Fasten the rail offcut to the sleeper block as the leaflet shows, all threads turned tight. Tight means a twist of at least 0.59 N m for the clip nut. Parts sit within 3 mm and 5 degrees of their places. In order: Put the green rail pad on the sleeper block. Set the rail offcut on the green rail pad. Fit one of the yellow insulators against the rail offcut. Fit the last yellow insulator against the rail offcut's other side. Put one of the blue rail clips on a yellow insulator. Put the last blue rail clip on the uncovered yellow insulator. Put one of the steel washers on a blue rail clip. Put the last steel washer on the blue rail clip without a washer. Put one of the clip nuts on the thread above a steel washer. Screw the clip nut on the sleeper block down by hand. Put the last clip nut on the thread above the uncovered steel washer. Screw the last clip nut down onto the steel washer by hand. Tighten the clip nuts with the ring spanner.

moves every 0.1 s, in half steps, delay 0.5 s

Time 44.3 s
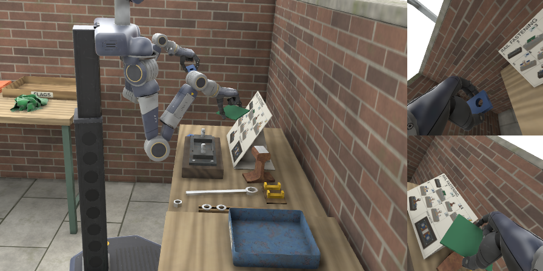C521 R531630675535592517579461547051t514501624i515590625m506545563r490543556l478542551e456656626 L488615810527591531408534481039t514481624i523428626m505428626r490457556l478458551e415643777

R455588549490530525500e543492515
R465594537487528523500
R473594525485526519500
R484576513487520515500
R492548504492514509500
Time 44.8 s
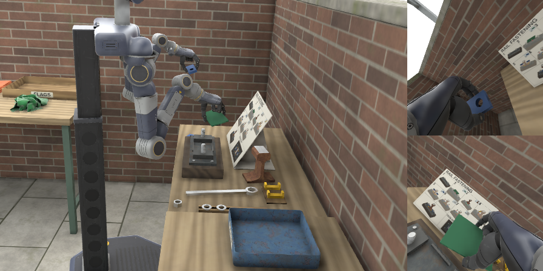C521 R516645695521596517593476526051t514501624i515590625m506545563r490543556l478542551e455656629 L488615810527591531408534481039t514481624i523428626m505428626r490457556l478458551e415643777

R496524499497508505500
R498508499t502524499i501477499
R499502497
hold
hold
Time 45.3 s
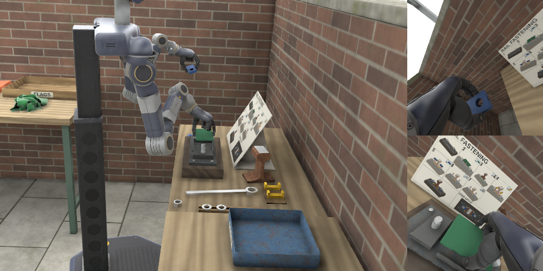C521 R507670705504600502600496503051t514501624i515590625m506545563r490543556l478542551e463654634 L488615810527591531408534481039t514481624i523428626m505428626r490457556l478458551e415643777

hold
R498498499500500500500
hold
hold
R498498496
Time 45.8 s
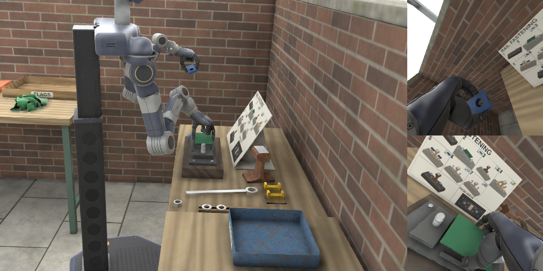C521 R507674705502600500600498499051t515502624i514591625m506545563r490543556l478542551e463654634 L488615810527591531408534481039t514481624i523428626m505428626r490457556l478458551e415643777

hold
R498500496
R498506499 Lt504459485m501521491
R497514498
R497522498497498501500
R497524498
R497520498
R498516496
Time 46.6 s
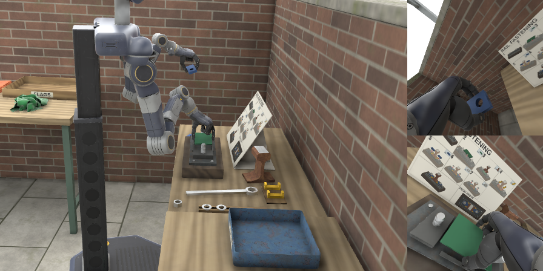C521 R507674705502600500600498499051t515502624i514591625m506545563r490543556l478542551e463654634 L488615810527591531408534481039t514481624i523428626m505428626r490457556l478458551e415643777

R499512497
R499508497
hold
hold
R498500499t500521500i502479500
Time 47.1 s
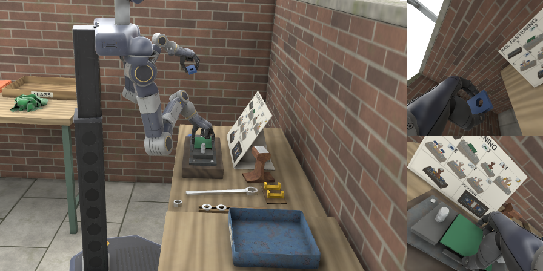C521 R506679705501600498600499500051t515502624i514591625m506545563r490543556l478542551e461655633 L488615810527591531408534481039t515481624i524428626m507427626r490457556l478458551e415643777

Rt500509501i501491501
Rt500499500i500501500
Rt500498500i499501500
Rt500497500i499502500 Lt505459485m498521491
Rt501496500i500503500
Rt501494500i501506500m500499504r500499502l500499501
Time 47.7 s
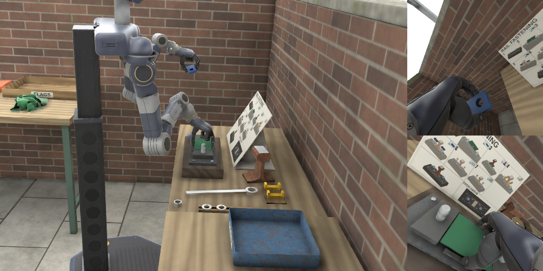C521 R506681705501600499600499500051t515502624i514591625m506545563r490543556l478542551e460655633 L488615810527591531408534481039t515481624i524428626m507427626r490457556l478458551e415643777

R498500496t501494500m500499506r500500504l501498505
Rm500500506r500499504l500498504
Rt499500500m500500506r500498506l501498504
Rt499502500m500500505r500498505l501498503
Rm500499504r500499504l501499503
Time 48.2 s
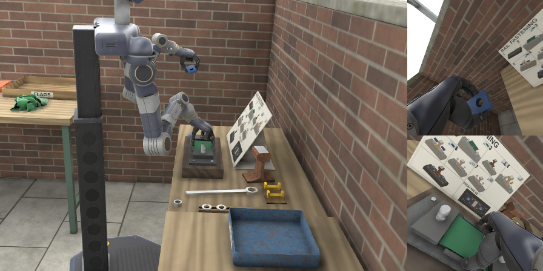C521 R506681705501600499600499500056t515498625i514594625m506545563r490543556l478542551e460655633 L488615810527591531408534481039t516481624i524428626m507428625r490457556l478458551e415643777

hold
Rr500500502l500500501
Rm500500501r500500501l500500501
hold
Rl500501501
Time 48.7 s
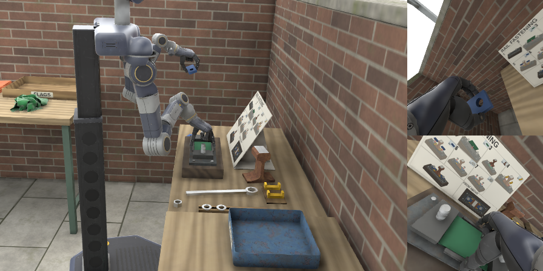C521 R506681705501600499600499500063t515494625i515599625m506544572r490540563l479539556e459655633 L488615810527591531408534481039t516481625i524428626m506428625r490457556l478458551e415643777

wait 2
R499490497
R501478496
R501456496504500498500
R499444494506498494500
R499462494
R499486497
hold
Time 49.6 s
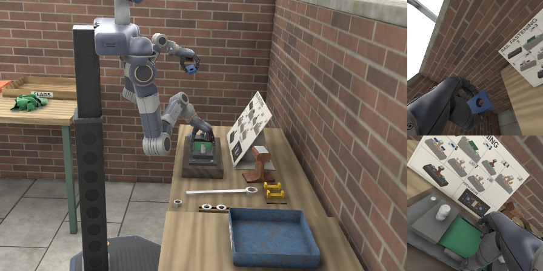C521 R506681705502600499600498500062t515494624i515599625m506543574r490540566l479539560e460655633 L488615810527591531408534481039t516481625i524428626m506428625r490457556l478458551e415643777

hold
hold
Rt500499500i501501500m500500504r500500501
Rt500497500i503503500m499503521r500498512l501498505
Rt500495499i505505499m498525542r498512541l501500525
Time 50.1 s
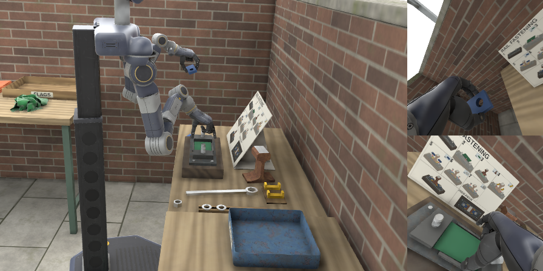C521 R507671705504600501600496501062t515494624i515599625m506543574r490540566l479539560e462655634 L488615810527591531408534481039t516481625i524428626m506428625r490457556l478458551e415643777

Rt501495499i505505499m498549543r497539553l497524545
Rm499557527r497564539l492559538
Rm500533510r500548515l492562516
Rt500499500m500518500r501524501l496537498
Rm500507499r500512498l500512495
Rl501506497
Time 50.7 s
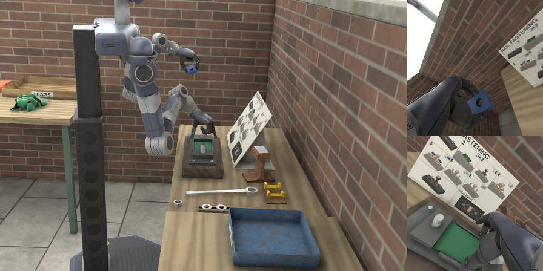C521 R507671705504600501600496501069t515491624i518603625m505548599r490538583l480536569e462655634 L488615810527591531408534481039t516481625i524428626m506428625r490457556l478458551e415643777

R498496496503500499500t500507501i500496501m500496499r500499499l501499501
R500478493509500494500i500495501m500495500r500496500 Lt502459485
R506454487516498487500i500494501m500495500r500496500
R521430476523496477500t500505501m500499501r500497500
R536412464527494470500t500501500i500498500m500498500
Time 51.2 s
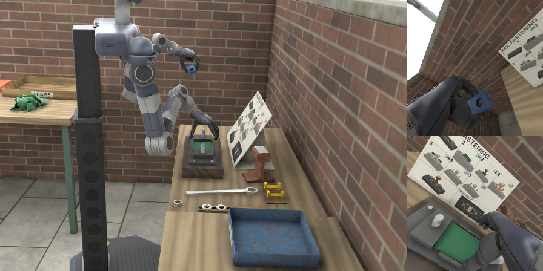C521 R507671705504600501600496501096t515488623i521606624m504604626r488601623l472600605e462655634 L488615810527591531408534481039t516481625i524428626m506428625r490457556l478458551e415643777

R554416452523494470500m500498500
R571430442515496471500
R584448436503498478500
R591462433494498484500
R594476433491498489500
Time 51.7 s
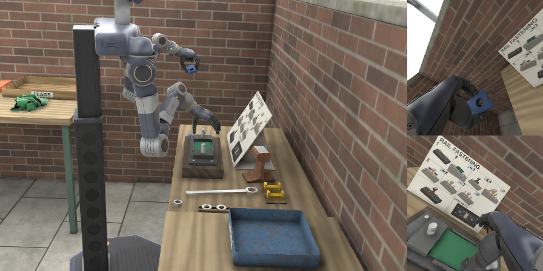C521 R510662702514598513599486502089t515496624i521599625m504600625r488600622l472599605e455656631 L488615810527591530408534481039t515481624i524428626m506428625r490457556l478458551e415643777

R595490431488498492500e544496489
R595502431487496498500e556492482
R595514431484496506500e571486478
R593530437482496519500
R586544444482496534500
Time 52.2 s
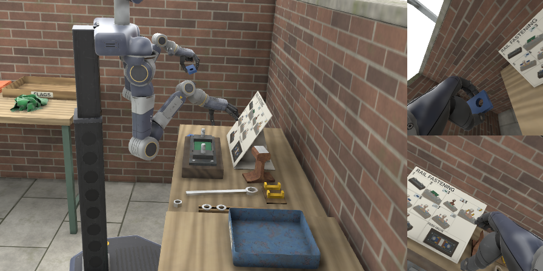C521 R534644686535591522593463505087t516496624i521598625m504599625r488599622l472599605e450656628 L488615810527591530408534481039t515481624i524428626m506428625r490457556l478458551e415643777

R567552458486496539500
R543554471488496535500
R522540486492498526500
R507522493495500514500
R499512497498500506500
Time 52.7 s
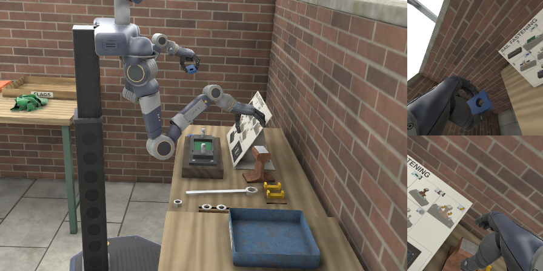C521 R558647669529595510594469513087t515496624i521598625m504598625r488599622l472599605e466653623 L488615810527591531408534481039t515481624i524428626m506428625r490457556l478458551e415643777

R498504499
R499500497500500500500
hold
hold
hold
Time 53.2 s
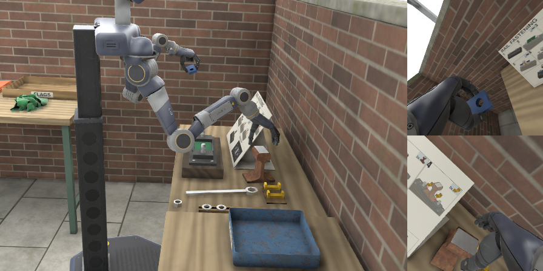C521 R568659662501600501599499517087t515496624i521598625m504598625r488599622l472599605e483645621 L488615810527591531408534481039t515481624i524428626m506428625r490457556l478458551e415643777

hold
R497508501
R499520502498498499500
R499532502
R497540501
R498544499
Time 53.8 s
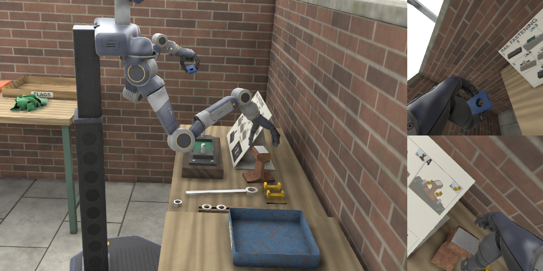C521 R568660662500600501599500517087t515496624i521598625m504598625r488599622l472599605e483645621 L488615810527591531408534481039t515481624i524428626m506428625r490457556l478458551e415643777

R499544497500500500500
R498540496
R497532498
R497522498
R498512499
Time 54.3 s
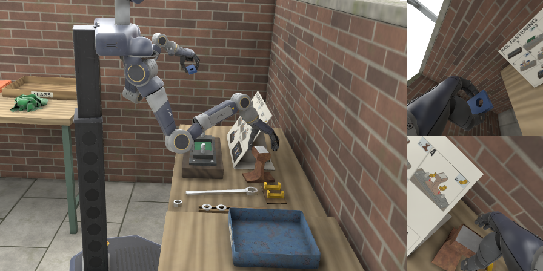C521 R568667663500600500598500518087t515496624i521598625m504598625r488599622l472599605e480647622 L488615810527591531408534481039t515481624i524428626m506428625r490457556l478458551e415643777

R499504497
hold
hold
Rt500506500i500495500m500495500r500496500l500499500
hold
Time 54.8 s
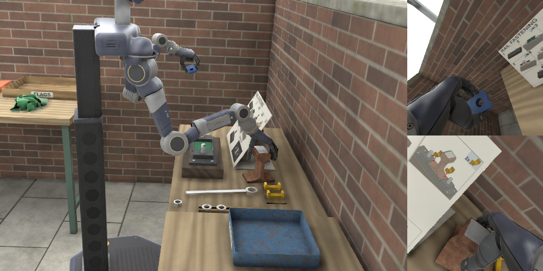C521 R568677663500600500598500518087t515496624i521598625m504598625r488599622l472599605e476649622 L488615810527591531408534481039t515481624i524428626m506428625r490457556l478458551e415643777

Rt499506500i500495500m500495500r500496500l500501500
Rt499506500i500495500m500495500r500496500l500495503
Rt500506500i500495500m500495500r500496500l500487504
Rt500505500i500495500m500495500r500496500l500498501
Rt500505500i500495500m500495500r500496500l500498501
Rt500505500i500495500m500495500r500495500l500493501
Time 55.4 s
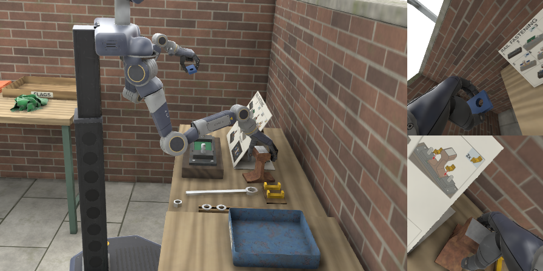C521 R568677663500600500598500518079t516500624i521594625m504595625r488596622l473598605e476649622 L488615810527591531408534481039t515481624i524428626m506428625r490457556l478458551e415643777

Rt500504500i500495500m500495500r500495500l500491502
Rt500504500i500495500m500495500r500495500
Rt500504500i500495500m500495500r500495500l500497500
Rt500504500i500495500m500495500r500495500
Rt500499500i500495500m500495500r500495500l500497499
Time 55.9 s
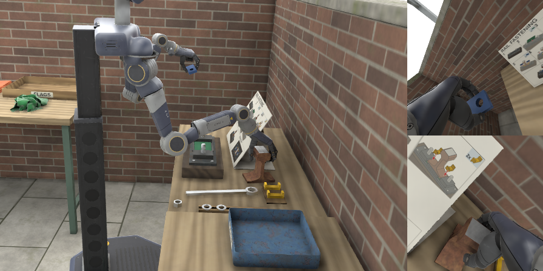C521 R568677663500600500598500518064t515508624i521587625m504587625r488590622l472593608e476649622 L488615810527591531408534481039t515481624i524428626m506428625r490457556l478458551e415643777

Ri500495500m500495500r500495500l500497499
Ri500501500m500495500r500495500l500502500
Ri500501500m500495500r500495500
Rm500495500r500495500
Rm500495500r499500500
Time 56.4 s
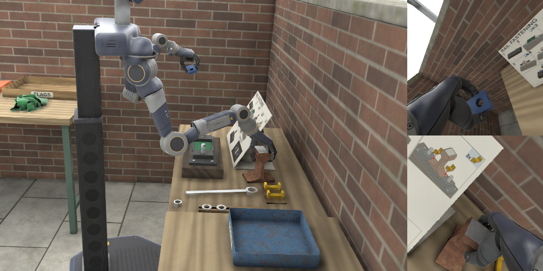C521 R568677663500600500598500518050t515514624i521579625m504579625r488582622l472582610e476649622 L488615810527591531408534481039t515481624i524428626m506428625r490457556l478458551e415643777

Rm500495500
Rt501516498i500492499m500497498r500497499
Rt502531494i500484497m500494497r501495499l500499500
Rt504541488i499479495m500490496r501494499
Rr500494499l500498500
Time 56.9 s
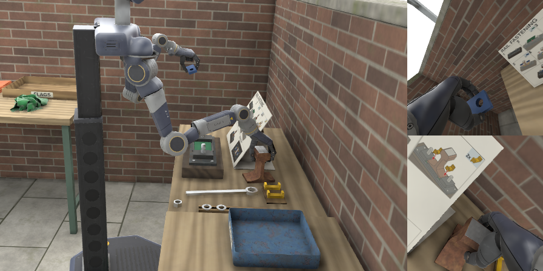C521 R568677663500600500598500518047t515512624i521578625m504571626r488576622l472584609e476649622 L488615810527591531408534481039t515481624i524428626m506428625r490457556l478458551e415643777

Rt503538487i499479495m500488496r500493499
Rm500488497
Rl501498500
Rr500493499
R499490497
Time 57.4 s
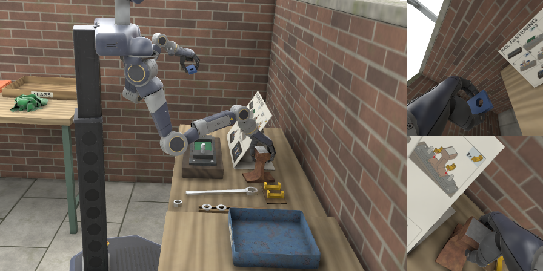C521 R568678663500600500598500518038t515518624i521574625m504568624r488576622l472583609e476649622 L488615810527591531408534481039t515481624i524428626m506428625r490457556l478458551e415643777

R499482497
R499470497
R498454499
R492434497499496497500t503540487m501490497r501494499l500498500e519488489
R481418497501488496500e517486485
R466400497501480496500e507492486
R454414500502472497500e499498487
R451428498502470497500l500498500e493502486
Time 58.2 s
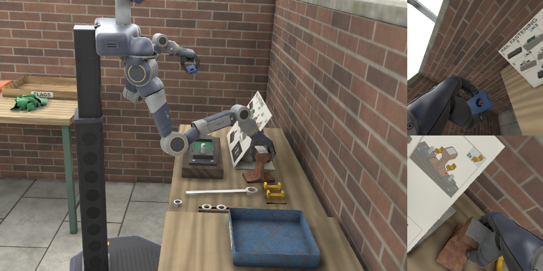C521 R568678662499600500598501519038t516518624i520574624m504567625r487574622l472582609e476649622 L489615810527591531408534481039t515481624i524428626m506428625r490457556l478458551e415643777

R448436499500468500500e495504482
R445430499500468500500e503500485
R444426501501468498500t502540486l501497500e503498485
R441432513501466498500e506496487
R444440530500466500500e513496492
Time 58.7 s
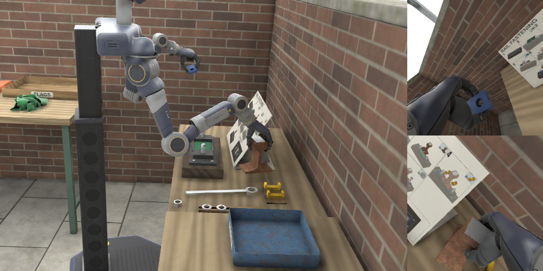C521 R562664661500600500595500532038t517517624i520575625m504567625r487573622l472581609e476648620 L488615810527591531408534481039t515481624i524428626m506428625r490457556l478458551e415643777

R444444547500466500500e522494496
R447444561500466500500e530492498
R446446570500464500500e535488502
R445448574500464500500e537486506
R444452576501466498500e541486511
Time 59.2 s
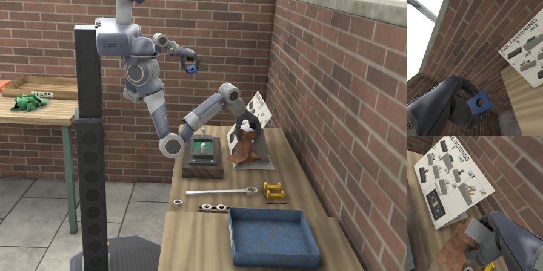C521 R548653662500600500581500559038t518517624i520575625m504567625r487573622l472580609e473649617 L489615810527591531408534481039t515481624i524428626m506428625r490457556l478458551e415643777

R447458575501466498500e542486514
R454466572500466500500e539486517
R459476569500466500500e534486518
R455488556502466501500e520496513
R442496543502466501500e502506508 Lt504459485i498521494
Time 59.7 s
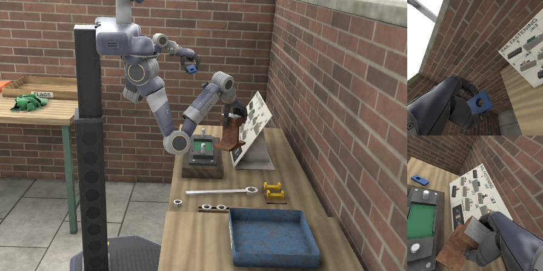C521 R534645678500600499557501582038t518517624i520575625m504567625r487573622l472579609e479646619 L489615810527591531408534481039t515481624i524428626m506428625r490457556l478458551e415643776

R434508530500466500500e488514504
R433520520501466498500e475520498
R446520512501474498500e476520493
R468508505502484501500e486514493
R484496502502492501500e499506494
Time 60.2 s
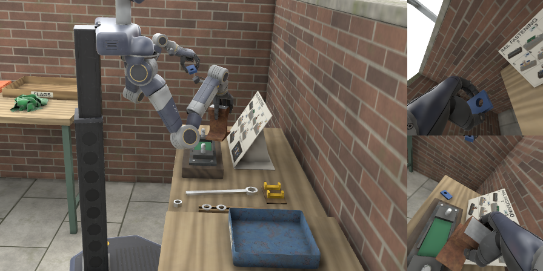C521 R520644699500600499524501597038t518517624i520575625m504567625r488573622l472579609e485644626 L489615811527591530408534481039t515481624i524428626m506428625r490457556l478458551e415643776

R494486498500496500500e505502496
R497480498e508500496
Re509498494
R495478497e509498494
Re509498494
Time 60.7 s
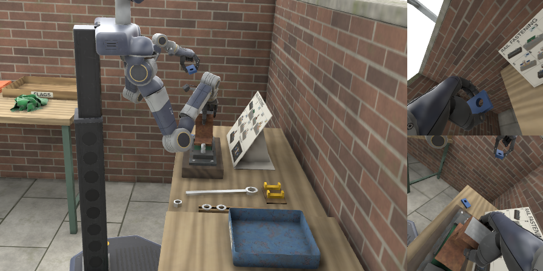C521 R507652704500600499500501600038t519517624i520575625m504567625r488573622l472579609e479648626 L488615810527591531408534481039t516481624i524428626m506428625r490457556l478458551e415643776

Re509498494
Re509498494
Re509498494
Re509498494
Re509498494
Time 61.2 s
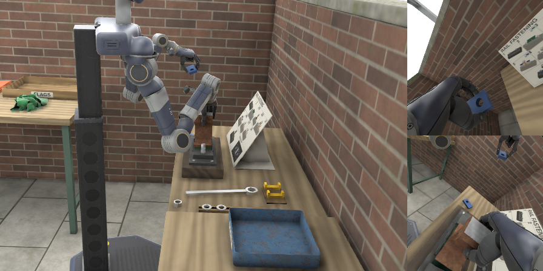C521 R506654704500600499499501600038t519517624i520575625m504567625r488573622l472579609e478648626 L488615810527591530408534481039t516481624i524428626m506428625r490457556l478458551e415643776

Re509498494
Re509498494
R497478498500498500500e515498496
R498476499499494502500e524494497
R497480501499490502500e524492497
R499486502499492502500e515496496
R498494499e507500497
R497496498e501504496
R495496497e499504494
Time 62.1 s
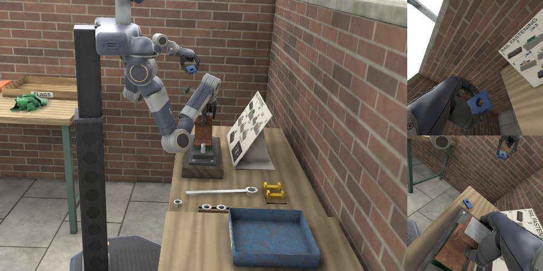C521 R506654704500600499498501600038t519517624i520575625m504567625r488573622l472579609e478648626 L488615810527591531408534481039t516481624i524428626m506428625r490457556l478458551e415643776

R495494497e499502494
R498492496e502502494
R499490497e503502495
R498488499e505500496
R496486499e505500496
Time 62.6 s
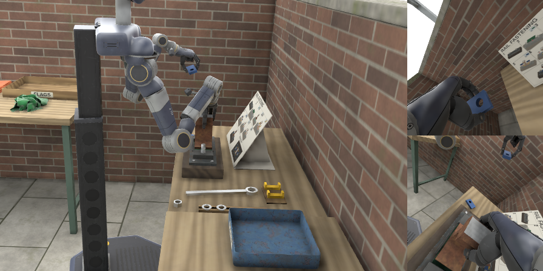C521 R507657705499600498493502600038t519517624i520575625m504567625r488573622l472579609e479648626 L488615810527591530408534481039t516481624i524428626m506428625r490457556l478458551e415643777

R495486497e505500496
R495488497e503502495
R497490498e504502493
Re503500495
hold
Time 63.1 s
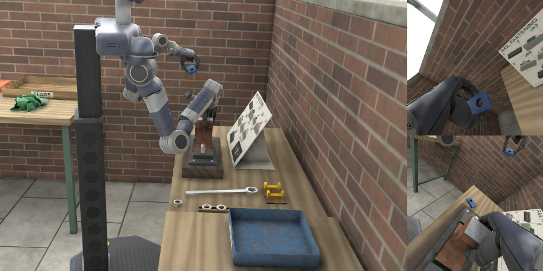C521 R507660705499600498494502600038t519517624i520574625m504567625r488573622l472579609e476649625 L488615810527591531408534481039t516481624i524428626m506428625r490457556l478458551e415643777

hold
hold
R495510497t500521496i500489499m500495499r500497500l500499500
Rt500499500i500499500m500499500r500500501l500500501
Rt500498500i500502500m500502500r500502500l500502500
Rt501497500i500502500m500503500r500504500l501503500
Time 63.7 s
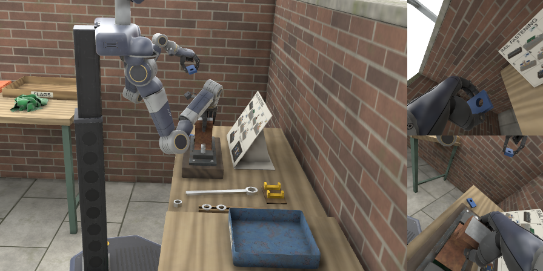C521 R507660705499600498493502600038t519518624i520574625m504567625r488573622l472579609e476649625 L488615810527591531408534481039t516481624i524428626m506428625r490457556l478458551e415643777

R498504496t501497500i500503500m500505500r500505499l500504499
Rt499493500i500508500m500512500r500508500l500507500
Rt498487500i500516500m500518500r500515500l501509499
Rt497482500i501522500m500524500r500518500l501513496
Ri501515500m500518500r500516500l501509497
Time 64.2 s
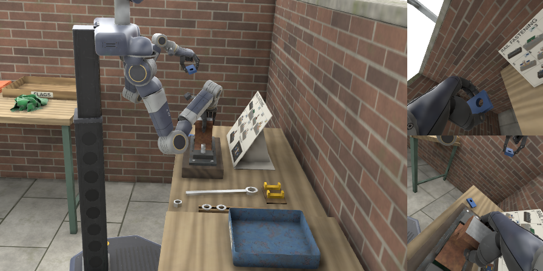C521 R507661705499600499493501600041t518516624i520576625m504567625r488573622l472580610e475649625 L488615810527591531408534481039t516481624i524428626m506428625r490457556l478458551e415643777

Rt498493500i501505500l500505498
Rl500502500
Rm500501500l500502499
hold
hold
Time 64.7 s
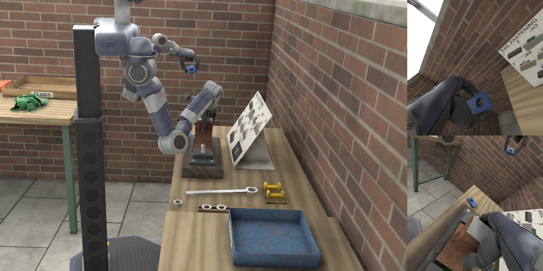C521 R506662705499600498493502600073t517502624i520593625m504588625r487590622l473592608e475650625 L488615810527591531408534481039t516481624i524428626m506428625r490457556l478458551e415643777

R499488497
R498476496
R497462498
R497452498e539480500
R501446496
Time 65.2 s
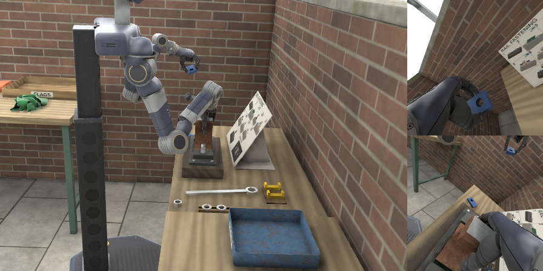C521 R506662705499600498493502600088t515495624i521599625m504598625r487599622l473597606e475650625 L488615810527591531408534481039t516481624i524428626m506428625r490457556l478458551e415643777

R505444489501502498500
R515444474508508491500
R529450454517516485500
R542468434523524477500
R551486424527530470500
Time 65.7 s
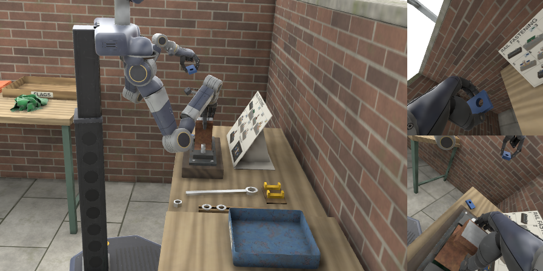C521 R506654705499600498493502600088t515495624i521599625m504598625r487599622l473597606e481647625 L488615810527591531408534481039t516481624i524428626m506428625r490457556l478458551e415643777

R556498420526532469500
R557506423521532473500
R559514424515534481500
R559520427509534490500
R559524427505534496500
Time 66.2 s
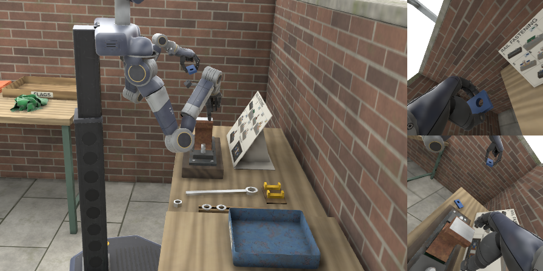C521 R514641696511599509505490599088t515495624i521599625m504598625r487599622l473597606e479647621 L488615810527591530408534481039t516481624i524428626m506428625r490457556l478458551e415643777

R559528427503534499500
R555532429503532499500
R554536430503532499500
R554542435503532502500
R552550436503534507500
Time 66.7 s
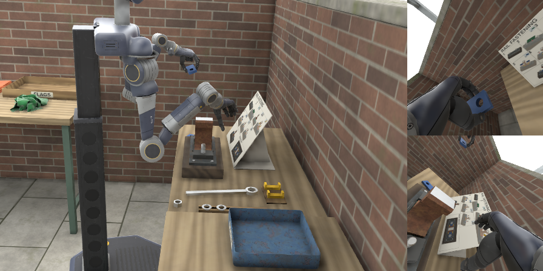C521 R531643675536591519531469590088t515495624i521599625m504598625r487599622l473597606e454656623 L488615810527591530408534481039t516481624i524428626m506428625r490457556l478458551e415643777

R550556440502534516500
R549562446502532526500
R542572456501532534500
R535578463500532539500
R524570475500528536500e544486477
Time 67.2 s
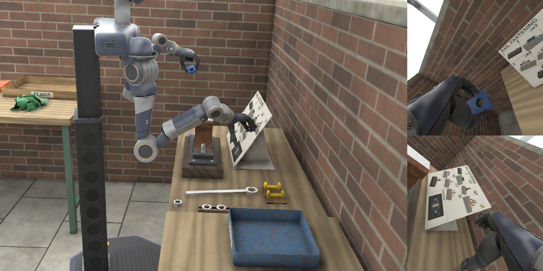C521 R547653656540591510558467575088t515495624i521599625m504598625r487599622l473597606e450656625 L488615810527591531408534481039t516481624i524428626m506428625r490457556l478458551e415643777

R514556486497522529500
R504534493498514518500
R499514497500506507500
R498502499
hold
